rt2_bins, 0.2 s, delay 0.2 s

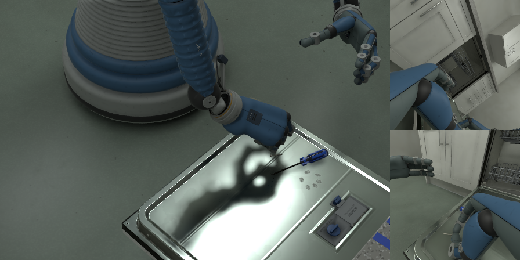R 677 -131 280, -16 43 -89, 93 36 1, 0, tips 30 60 176, 33 85 179, 11 70 108, -18 66 97. L 696 115 430, -3 -100 1, -99 3 -11, 154, tips 26 17 196, 37 -167 199, 7 -168 200, -22 -169 194. Camera 1274 -1078 1507, -46 49 -74, 73 69 0

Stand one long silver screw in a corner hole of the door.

0 118 137 133 111 112 143 255 129 129 127 129 127 127 128 128 127 128 129 126 128 128 128 128 128 128 0 128 128 128 128 128 128 128 128 128 128 128 128
